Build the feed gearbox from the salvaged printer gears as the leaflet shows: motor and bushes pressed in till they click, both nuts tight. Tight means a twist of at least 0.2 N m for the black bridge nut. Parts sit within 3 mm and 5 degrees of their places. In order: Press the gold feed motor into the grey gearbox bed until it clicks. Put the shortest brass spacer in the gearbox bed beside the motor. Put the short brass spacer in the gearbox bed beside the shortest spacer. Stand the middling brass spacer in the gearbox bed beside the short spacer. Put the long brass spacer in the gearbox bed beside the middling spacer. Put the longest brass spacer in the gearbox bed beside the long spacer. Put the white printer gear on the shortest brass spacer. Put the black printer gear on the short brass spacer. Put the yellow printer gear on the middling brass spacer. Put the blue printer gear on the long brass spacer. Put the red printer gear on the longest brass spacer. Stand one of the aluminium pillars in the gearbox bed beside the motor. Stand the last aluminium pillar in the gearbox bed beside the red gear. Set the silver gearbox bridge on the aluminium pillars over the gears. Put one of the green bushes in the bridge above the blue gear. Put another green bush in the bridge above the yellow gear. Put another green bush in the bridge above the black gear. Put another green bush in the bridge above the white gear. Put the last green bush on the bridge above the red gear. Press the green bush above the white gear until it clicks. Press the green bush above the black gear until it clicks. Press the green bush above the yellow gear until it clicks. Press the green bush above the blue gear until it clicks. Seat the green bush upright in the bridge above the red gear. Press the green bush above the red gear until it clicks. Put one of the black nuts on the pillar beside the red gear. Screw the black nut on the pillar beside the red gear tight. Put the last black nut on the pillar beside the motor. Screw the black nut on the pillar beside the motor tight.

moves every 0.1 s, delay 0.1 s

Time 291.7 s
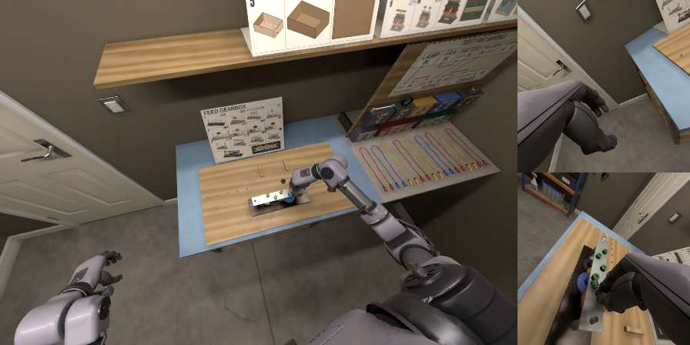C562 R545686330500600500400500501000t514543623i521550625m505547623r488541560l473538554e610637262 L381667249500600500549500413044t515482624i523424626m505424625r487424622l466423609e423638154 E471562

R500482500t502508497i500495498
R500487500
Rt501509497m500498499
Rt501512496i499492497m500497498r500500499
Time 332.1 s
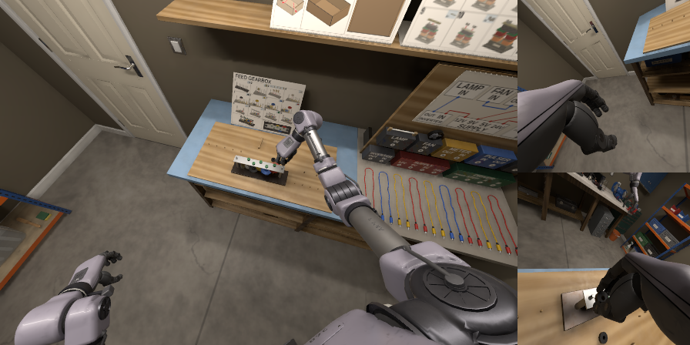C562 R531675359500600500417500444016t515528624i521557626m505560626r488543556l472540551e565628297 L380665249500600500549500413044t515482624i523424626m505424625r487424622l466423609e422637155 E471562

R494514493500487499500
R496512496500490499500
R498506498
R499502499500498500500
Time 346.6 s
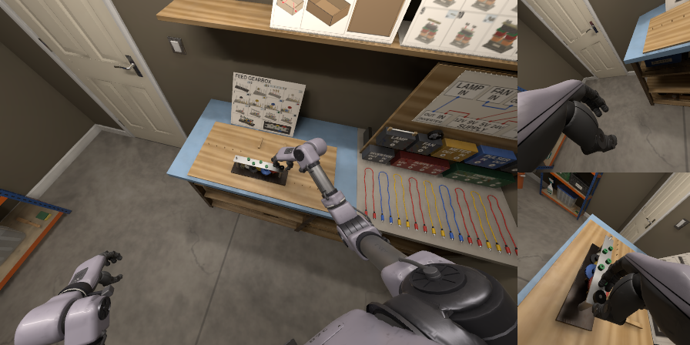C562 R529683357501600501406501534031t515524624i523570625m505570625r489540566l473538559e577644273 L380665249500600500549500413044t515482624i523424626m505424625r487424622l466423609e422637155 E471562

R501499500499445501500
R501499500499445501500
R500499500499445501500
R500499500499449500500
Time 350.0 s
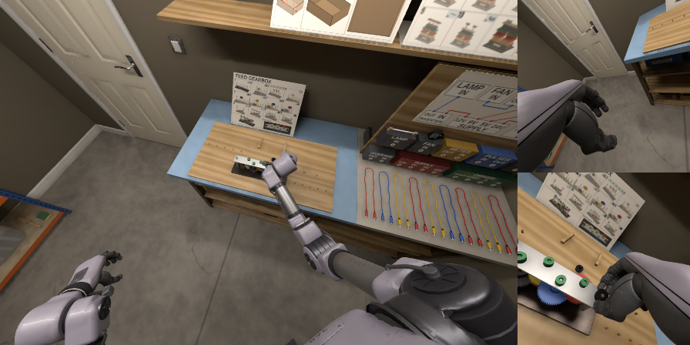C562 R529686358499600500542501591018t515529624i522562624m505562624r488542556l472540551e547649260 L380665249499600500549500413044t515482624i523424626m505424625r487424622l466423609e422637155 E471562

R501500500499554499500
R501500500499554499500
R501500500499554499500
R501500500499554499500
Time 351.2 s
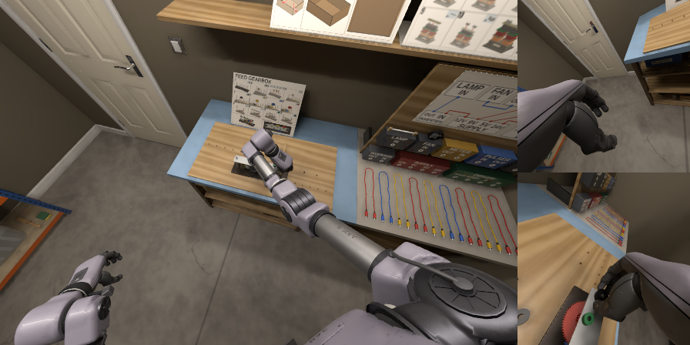C562 R530686358500600500595500468018t516529624i522562625m505562624r488543555l472540551e530627289 L380665249500600500549500413044t515482624i523424626m505424625r487424622l466423609e422637155 E471562

R500497500t499499500
R500494500500495500500m500501500
R500494501500477500500t499500500i500501500m500501500
R499496500500456500500t500498500i500503500m500503500
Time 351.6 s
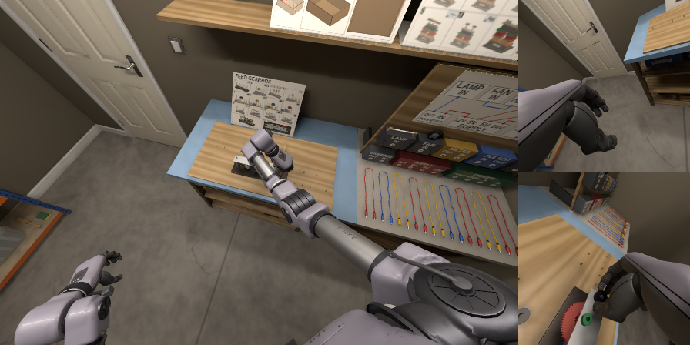C562 R530684358500600500596500471021t515527624i522563625m505564625r488542556l472540551e530628288 L380665249500600500549500413044t515482624i523424626m505424625r487424622l466423609e422637155 E471562

R499499499500445500500t500497500i500505500m500505500r500499502l500499502
R499500499500442500500r500499504l500499503
R500500500500442500500t500498500i500504501r500499505l500498505
R499500500501443500500m500502501r500499506l500499505
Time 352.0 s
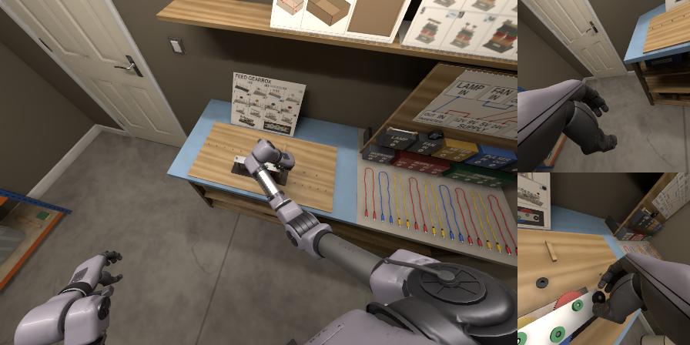C562 R529683358500600499592501540028t515525624i522567625m505568625r488541558l473539553e536641272 L380665249500600500548500413044t515482624i523424626m505424625r487424622l466423609e422637155 E471562

R500500500501441500500r500499505l500499504
R500500499501442501500r500499504l500500503
R500500500501442501500
R500499500501443501500l500500501
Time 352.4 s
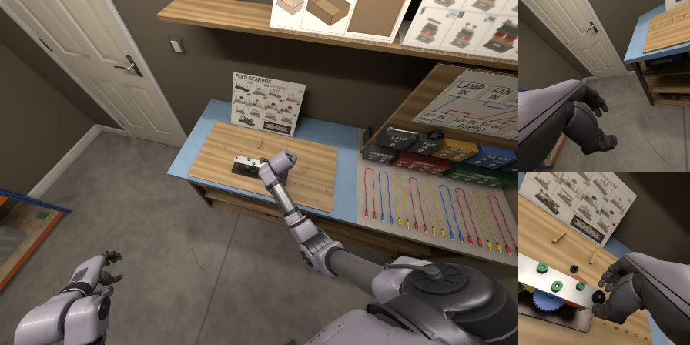C562 R529684358500600499534501594031t514524624i522570626m505570626r489540565l473538558e548649260 L380665249500600500548500413044t515482624i523424626m505424625r487424622l466423609e422637155 E471562

R500499500501441501500r500500501
R500499500501442501500
R499500500500441502500
R500499499499443502500
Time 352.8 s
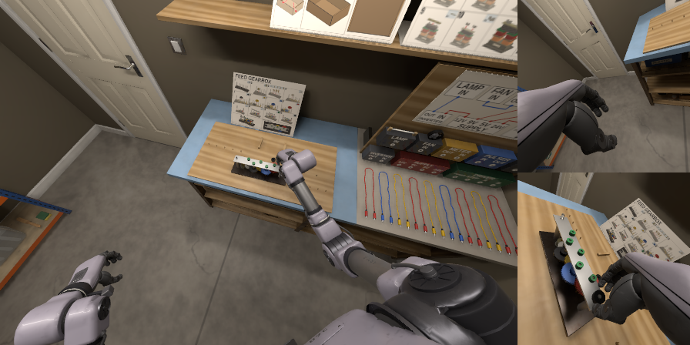C562 R529684358502600500454501589031t514524624i522570626m505570626r489540566l473538559e567649262 L380665249500600500548500413044t515482624i523424626m505424625r487424622l466423609e422637155 E471562

R500498500499443501500
R500499500500443501500
R500499500499442502500
R501499500499442502500
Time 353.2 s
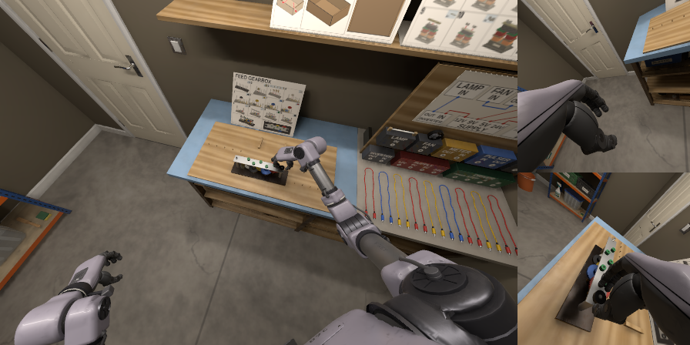C562 R529684357502600501404502528031t514524624i522570626m505570626r489540566l473538559e577642277 L380665249500600500549500413044t515482624i523424626m505424625r487424622l466423609e422637155 E471562

R501498501499442501500
R500499500499446501500
R499502500499464500500
R499506499499486500500
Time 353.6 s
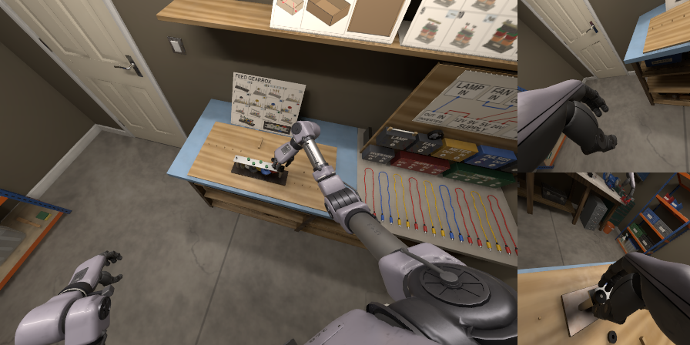C562 R530684357500600501414500449031t514524624i522570626m505570626r489540566l473538559e564631294 L380665249499600500549500413044t515482624i523424626m505424625r487424622l466423609e422637155 E471562

R500507499
hold
hold
hold
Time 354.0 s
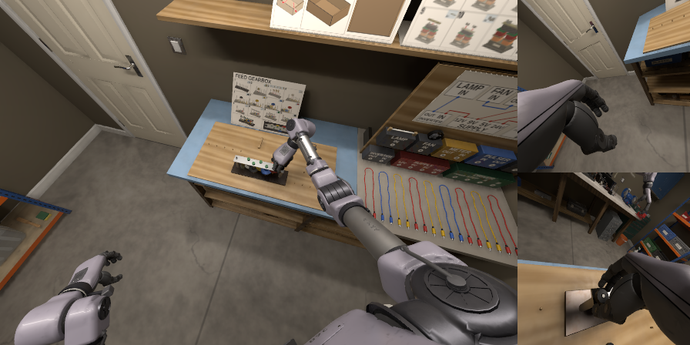C562 R529686357500600500421500439031t514524624i522570626m505570626r489540566l473538559e560628297 L380665249500600500549500413044t515482624i523424626m505424625r487424622l466423609e422637155 E471562

R500500500500501500500t501502500i500497500m500498500
R500500500500502500500t501505500i499494500m500494500
R500500500500501500500
R500500500500499500500t500504500i499494500m500494500
Rt499500500i500498500m500499500
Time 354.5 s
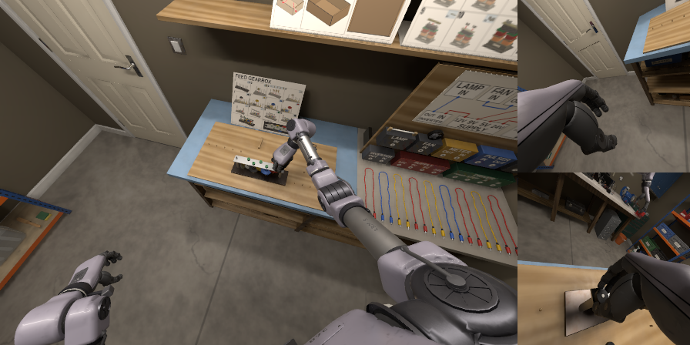C562 R529686357500600500420500440023t515527624i522565626m505565626r489540566l473538559e560628297 L380665249500600500549500413044t515482624i523424626m505424625r487424622l466423609e422637155 E471562

R500500500500503500500t500505499i500497499m500498499r500500499
R500500500500523500500t501510497i500496498m500496498r500500497l500500498
R500500500500544500500t501515496i500494498m500494497
R500500500500555500500t501515496i499493498m500494497r500500497l500500497
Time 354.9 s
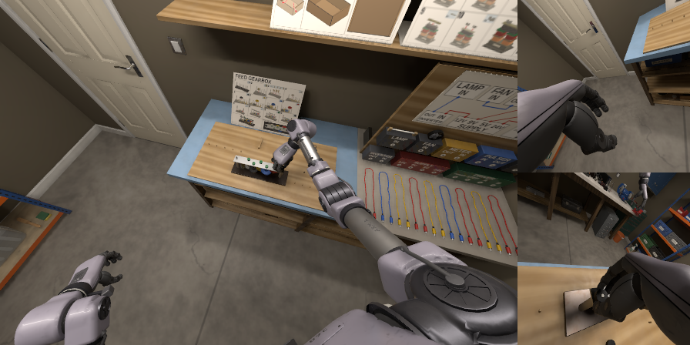C562 R529686357500600500414500450019t515528624i522563625m505563625r489540565l473538559e563630295 L380665249500600500548500413044t515482624i523424626m505424625r487424622l466423609e422637155 E471562

R499500500500558500500t502514496i499492498m500493497r500500497
R499500500500559501500l500500498
R499500501501559501500r500500497l500500498
R499500501501558500500r500500497l500500498
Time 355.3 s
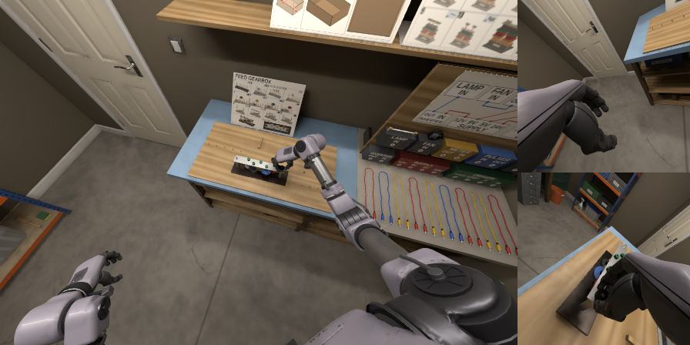C562 R529686357501600499404501527017t515530624i522562625m505563625r489540561l473538556e577642277 L380665249500600500548500413044t515482624i523424626m505424625r487424622l466423609e422637155 E471562

R499500501501558500500
R500500501501558500500r500501497l500501498
R500500501501559500500
R500500501500558499500
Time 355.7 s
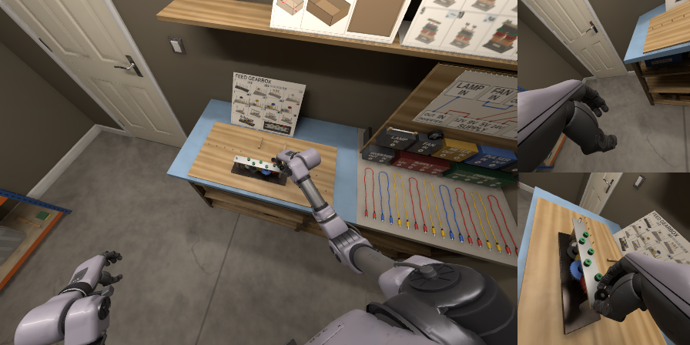C562 R529686358499600499454500589017t515530624i522562625m505563625r489540558l473538554e568649262 L380665249500600500549500413044t515482624i523424626m505424625r487424622l466423609e422637155 E471562

R500500501500557498500r500501499l500501498
R500500501500558498500
R501500501500558498500
R501500501500557499500t502515495r500501499l500501499
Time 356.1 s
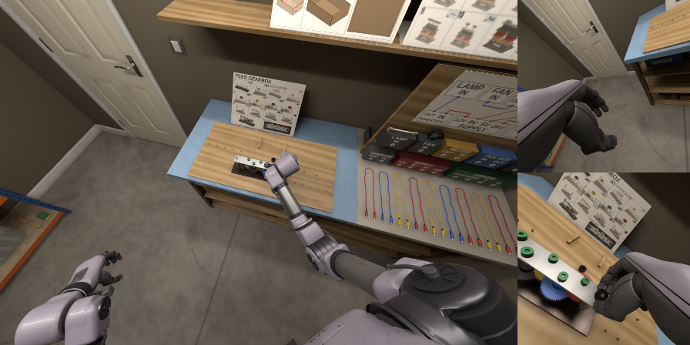C562 R529686358499600500534501594017t515530624i522562625m505563625r488542556l472539551e549649259 L380665249499600500549500413044t515482624i523424626m505424625r487424622l466423609e422637155 E471562

R501500501500558499500
R501500500499559498500
R500500500499558498500
R501500500499558499500
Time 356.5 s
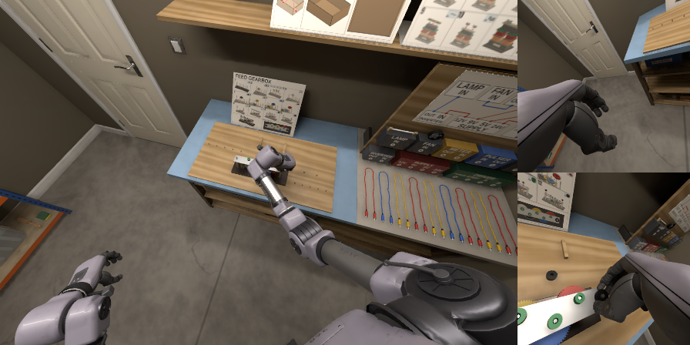C562 R529686358499600501592501539017t515529624i522561625m505562624r488543555l472540550e536641272 L380665249499600500549500413044t515482624i523424626m505424625r487424622l466423609e422637155 E471562

R501499499499555499500
R501499499498536499500
hold
R501499499499502500500
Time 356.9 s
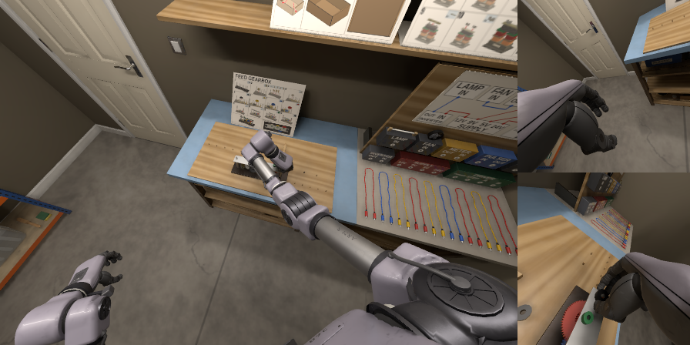C562 R530686358500600501596500470017t515529624i522561625m505563625r488543555l472540550e530627289 L380665249500600500549500413044t515482624i523424626m505424625r487424622l466423609e422637155 E471562

hold
hold
R500500500500499500500t502512497i500495498m500496498
R500499500500498500500t500504499i500498499m500499499
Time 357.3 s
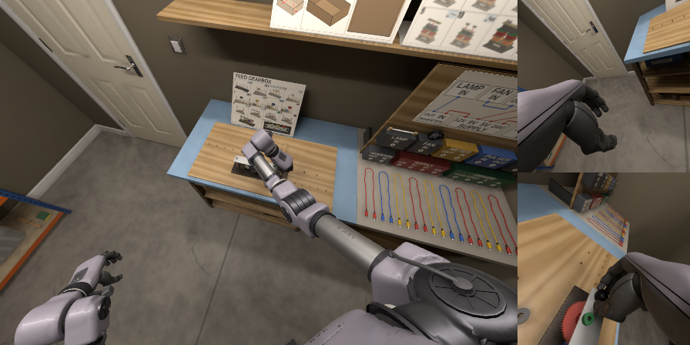C562 R530686358500600500595500469017t515529624i522561625m505562625r488543555l472540550e530627289 L380665249500600500549500413044t515482624i523424626m505424625r487424622l466423609e422637155 E471562

R500496500t500499500i500501500m500501500
R500494500500496500500
R500493501500478500500i500501500m500501500
R499496500500459500500t500499500i500501500m500501500
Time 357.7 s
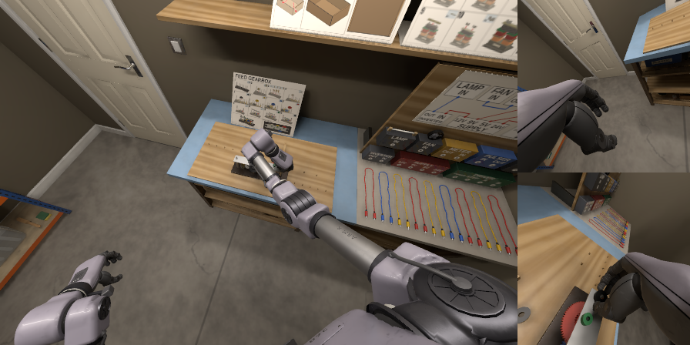C562 R530685358500600500596500472021t515527624i522562625m505564625r488543555l472540550e530628288 L380665249500600500549500413044t515482624i523424626m505424625r487424622l466423609e422637155 E471562

R499499498500448500500t500497500i500504500m500504500r500500501l500500501
R500500499500446500500t500496500i501507500m500505500r500499505l500499504
R500500500500445500500m500505500r500497506l501498506
R500501500501445500500r500497507l501498506
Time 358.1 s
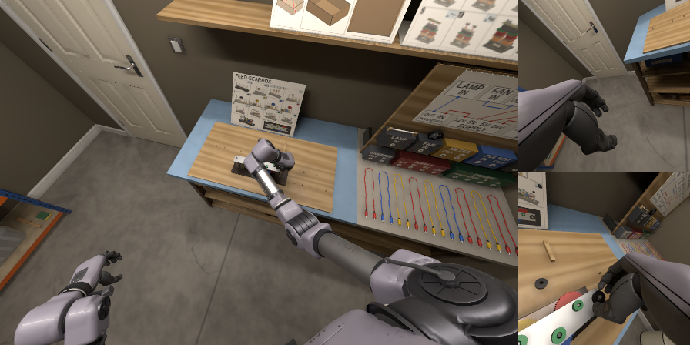C562 R529683358499600499593501536026t515525624i522566625m505567625r488542557l472540552e535640273 L380665249500600500548500413044t515482624i523424626m505424625r487424622l466423609e422637155 E471562

R500500500501444500500r500499505l500498505
R500500500501446500500r500500504
R499500500501444500500l500500502
R499500499501446501500r500500502l500500501
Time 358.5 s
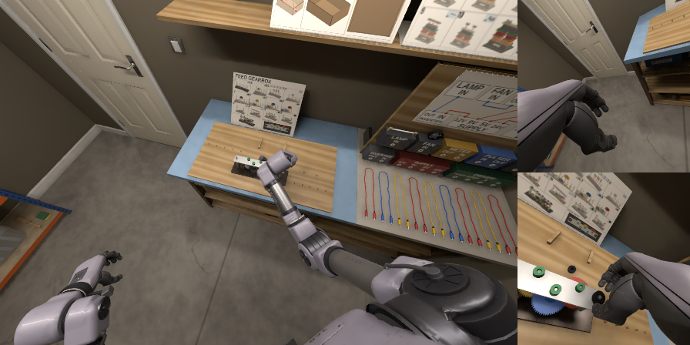C562 R529684358500600499540501592031t515524624i523570625m505570625r489540564l473537558e547649260 L380665249500600500548500413044t515482624i523424626m505424625r487424622l466423609e422637155 E471562

R500499499501445501500
R500499500500445501500
R500500500500445501500
R500500500500445502500
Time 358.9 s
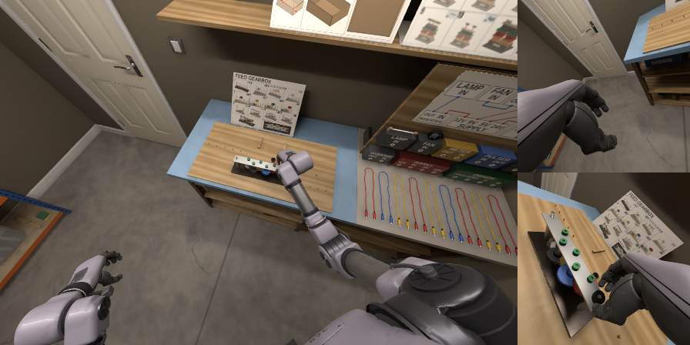C562 R529684358501600500465501594031t515524624i523570625m505570625r489540566l473537559e564650261 L380665249500600500548500413044t515482624i523424626m505424625r487424622l466423609e422637155 E471562

R501499499499446502500
R501499499499445501500
R500499500500444501500
R500499500499445501500
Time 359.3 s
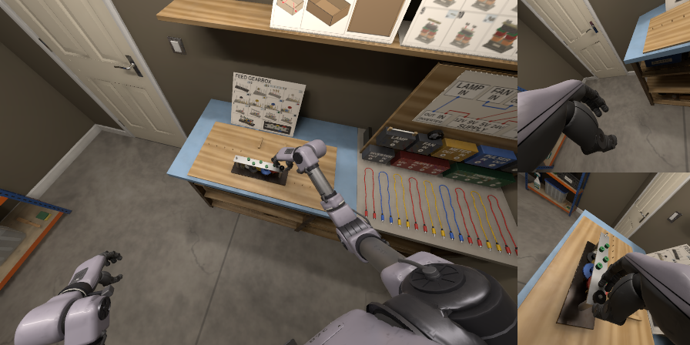C562 R529684357501600500409501542031t515524624i523570625m505570625r489540566l473537559e577644273 L380665249500600500549500413044t515482624i523424626m505424625r487424622l466423609e422637155 E471562

R501499501499445501500
R501499501499449501500
R500503500499467501500
R499507499499486501500
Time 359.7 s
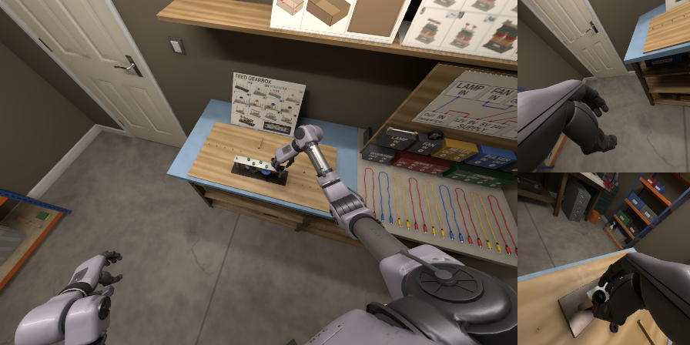C562 R530684357500600501405501468031t515524624i523570625m505570625r489540566l473537559e569634290 L380665249500600500549500413044t515482624i523424626m505424625r487424622l466423609e422637155 E471562

R500507498
hold
hold
hold
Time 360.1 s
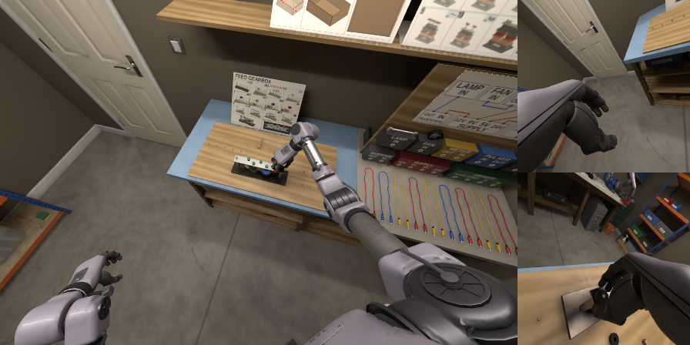C562 R529686357499600500410500456031t515524624i523570625m505570625r489540566l473537559e565632293 L380665249500600500549500413044t515482624i523424626m505424625r487424622l466423609e422637155 E471562

R500500500500501499500i500499500
R500500501500502500500t500504500i500496500m500496500
R500501501500501500500t500507500m500493500
R501501500500499500500t500509500i500496500m500496500
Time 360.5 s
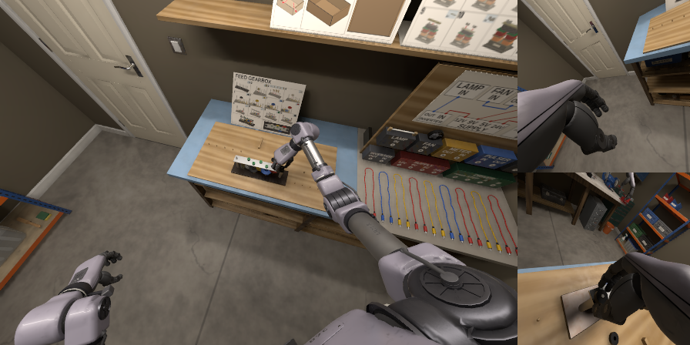C562 R529686357500600500409500458027t515525624i522568625m505568625r489540566l473537559e565632293 L380665249500600500549500413044t515482624i523424626m505424625r487424622l466423609e422637155 E471562

Rt500503500i500496500m500496500
R499499500500503500500t500497500i500496500m500496500
R499500500500522500500t500499500i500498500m500501500
R500501500500542500500t500507498m500499499r500500499
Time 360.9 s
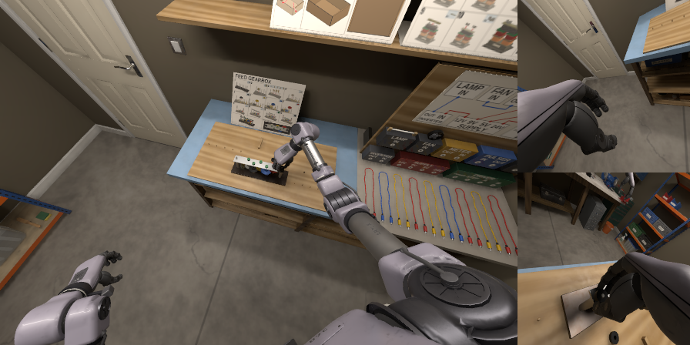C562 R529686357500600500408500461021t515527624i522563625m505563625r489540566l473537559e566632293 L380665249500600500549500413044t515482624i523424626m505424625r487424622l466423609e422637155 E471562

R501501499500552500500t501515496i500496498m500497498r500500497l500500498
R499500500500554501500t502518495i499493497m500493497
R498500500500556501500t503516496r500500497l500500497
R498499501500555501500i499493498m500494498r500500497
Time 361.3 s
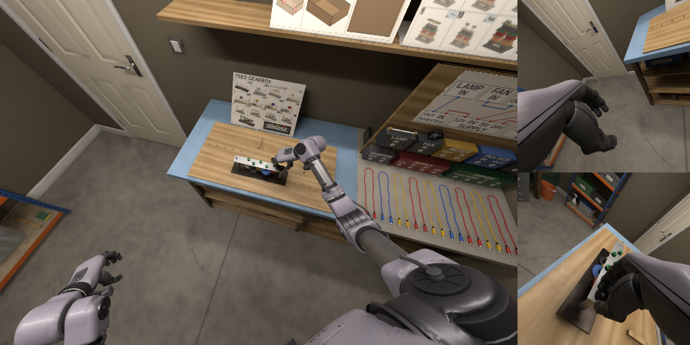C562 R529686357501600499405501533018t514530623i522564625m505563624r489540563l473538558e576641278 L380665249500600500548500413044t515482624i523424626m505424625r487424622l466423609e422637155 E471562

R498499501501555500500i499492498l500500498
R499499501501555500500r500500497l500500498
R499499501501555500500m500495498r500501497l500500498
R499499501501556499500
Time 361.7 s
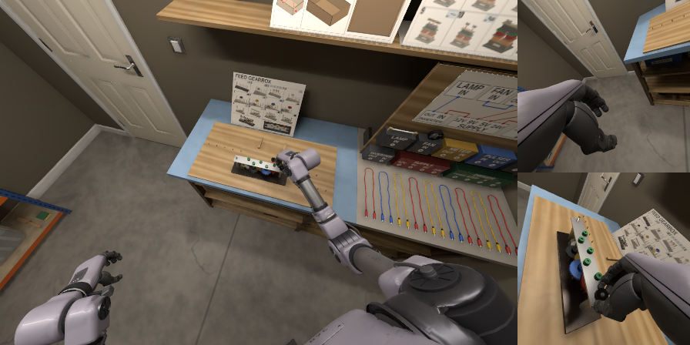C562 R529686358499600499455501589017t515530624i522563625m505562624r489540560l473538555e570649263 L380665249500600500549500413044t515482624i523424626m505424625r487424622l466423609e422637155 E471562

R499499502501556499500r500501497l500501498
R499499502500554499500
R500499502500555499500
R500499502500555498500r500501499l500501498
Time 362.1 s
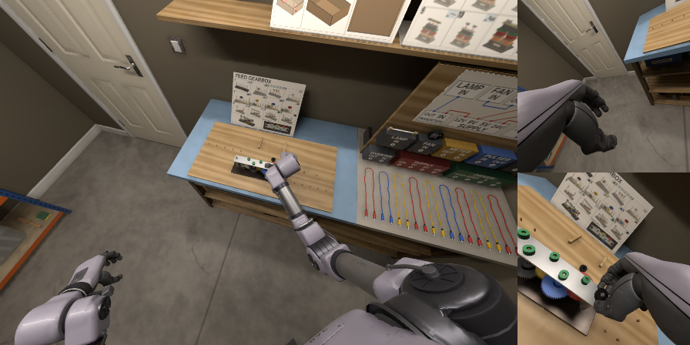C562 R529689359499600499531501595017t515530624i522563625m505562624r488541557l473538553e552653260 L380668250500600500549500413044t515482624i523424626m505424625r487424622l466423609e423640155 E471562

R500499502500556498500
R500499502500555498500
R501499501500556499500
R501499501500556499500
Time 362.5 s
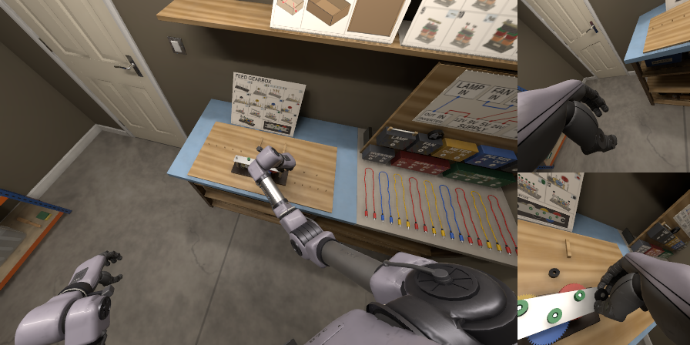C562 R529689359499600500589501545017t514530624i522563625m505562624r488542556l472539551e538646270 L380668249499600500549500413044t515482624i523424626m505424625r487424622l466423609e423640155 E471562

R501499501499555499500
R502499500499552499500
R502498500499533499500
Rt505516495i499493498r500501500l500501500
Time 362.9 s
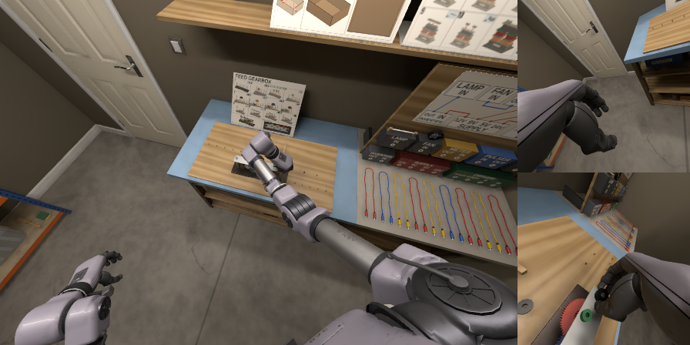C562 R529686358499600501596501473018t514530624i522563625m505562624r488542556l472539551e531630286 L380665249500600500549500413044t515482624i523424626m505424625r487424622l466423609e422637155 E471562

hold
hold
Rt501508498i500497499m500498499
R502498501500498499500t499500500i500499500m500501500r500499500l500499500
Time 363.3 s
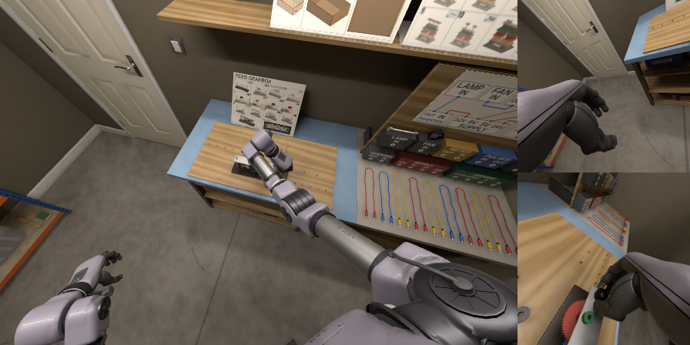C562 R529686358500600500595500469018t515530624i522563625m505562624r488543556l472540551e530627289 L380665249500600500549500413044t515482624i523424626m505424625r487424622l466423609e422637155 E471562

R501496501t499499500i500501500
R501493500500495500500m500501500
R500493501500477501500t500500499i500502500m500501500
R500496500500457500500m500502500
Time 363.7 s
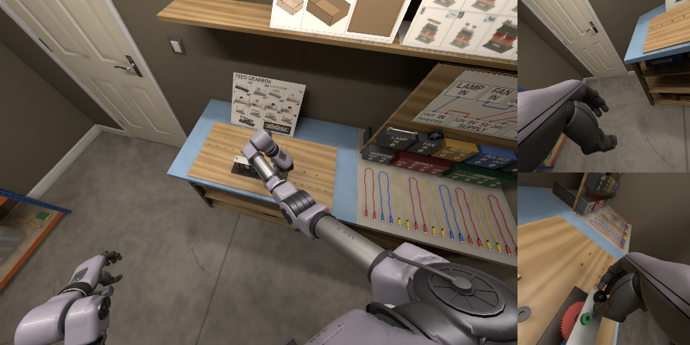C562 R530684358500600500597500475021t514527624i522564625m505563624r488542556l472539551e530628288 L380665249500600500549500413044t515482624i523424626m505424625r487424622l466423609e422637155 E471562

R499500499500446500500t500496500i500504500m500505500r500500502l500500502
R499500499500443500500i500504500r500499505l500499505
R500500500501443500500t501497501i500504500m500504501r500499505l500498505
R500500499501442500500r500499506l500499505
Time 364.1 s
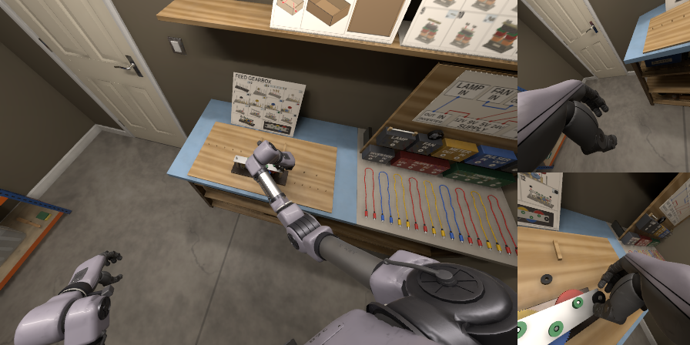C562 R529684358499600499588501548028t514525624i522568625m505568624r488541559l473538554e536641273 L380665249500600500548500413044t515482624i523424626m505424625r487424622l466423609e422637155 E471562

R500500499501442500500m500502501r500499505l500500504
R499500500501443500500r500499504l500500503
R500500500501442500500
R500500500501444501500r500500501
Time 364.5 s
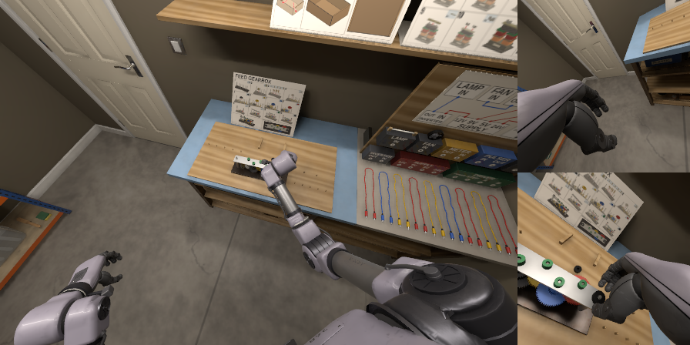C562 R529684358500600499524501597031t515524625i523570625m505570625r489540565l473538559e548649260 L380665249500600500548500413044t515482624i523424626m505424625r487424622l466423609e422637155 E471562

R500500499501443501500r500500501
R500500499500443501500
R500499499500443501500
R500499500500442501500
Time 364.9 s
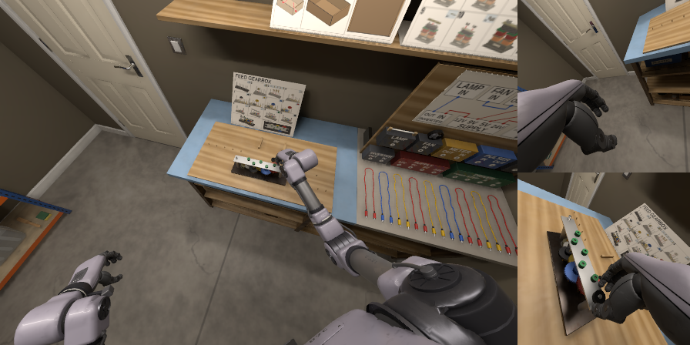C562 R529684358501600500447501585031t515524625i523570625m505570625r489540566l473538559e567650262 L380665249500600500548500413044t515482624i523424626m505424625r487424622l466423609e422637155 E471562

R500499500499443502500
R500499500499442502500
R501499500499443501500
R501500500499447501500
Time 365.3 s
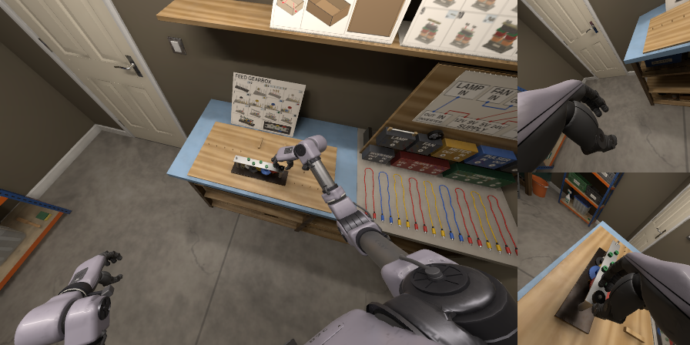C562 R529684357501600501402501519031t515524625i523570625m505570625r489540566l473538559e577642277 L380665249500600500549500413044t515482624i523424626m505424625r487424622l466423609e422637155 E471562

R500503500499466502500
R499507500499485501500
hold
R500502500
